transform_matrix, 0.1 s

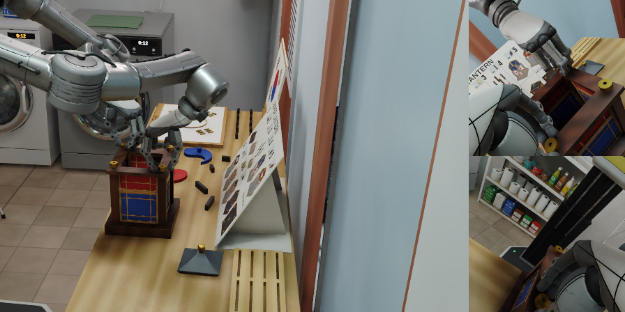R 585 -57 197, 0 0 -100, -100 0 0, 23, tips 15 31 134, 26 70 136, 7 71 135, -11 43 71. L 461 59 196, 0 0 -100, -98 21 0, 19, tips 16 -33 133, 26 -66 134, 6 -70 136, -11 -45 62. Base. Camera 848 -1397 842, -6 91 -41, 100 9 4
right matrix: 0.002 -1.000 0.001 0.585 -1.000 -0.002 -0.003 -0.057 0.003 -0.001 -1.000 0.197; gripper: 0.023; thumb: 0.015 0.031 0.134; index: 0.026 0.070 0.136; middle: 0.007 0.071 0.135; ring: -0.011 0.043 0.071
left matrix: -0.213 -0.977 0.000 0.461 -0.977 0.213 0.000 0.059 -0.001 0.000 -1.000 0.196; gripper: 0.019; thumb: 0.016 -0.033 0.133; index: 0.026 -0.066 0.134; middle: 0.006 -0.070 0.136; ring: -0.011 -0.045 0.062
base: 0.000 0.000 0.000

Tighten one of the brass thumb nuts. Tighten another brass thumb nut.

right matrix: -0.042 -0.999 0.000 0.585 -0.999 0.042 -0.003 -0.058 0.003 0.000 -1.000 0.196; gripper: 0.013; thumb: 0.016 0.036 0.134; index: 0.025 0.065 0.136; middle: 0.007 0.066 0.135; ring: -0.011 0.044 0.070
left matrix: -0.247 -0.969 -0.001 0.460 -0.969 0.247 0.000 0.058 0.000 0.001 -1.000 0.197; thumb: 0.015 -0.030 0.134; index: 0.026 -0.065 0.135; middle: 0.007 -0.065 0.135; ring: -0.011 -0.043 0.071
